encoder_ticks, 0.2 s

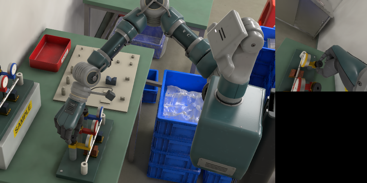R joints 110 30 -125 103 -59 28 151, 496 35 128, 0 0 -100, 18 98 0, 13, tips 15 27 124, 15 66 125, 7 43 74, -10 41 66, -21 39 59. Torso joints 716. Base. Camera 115 884 1183, 16 -73 -67, -95 -29 10
3295,2385,628,3218,1380,2370,3769,13,15,27,124,15,66,125,7,43,74,-10,41,66,-21,39,59,716,0,0,2048

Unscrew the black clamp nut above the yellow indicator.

3275,2392,652,3205,1394,2398,3722,10,15,29,124,15,63,124,7,43,74,-10,41,65,-21,39,59,716,0,0,2048
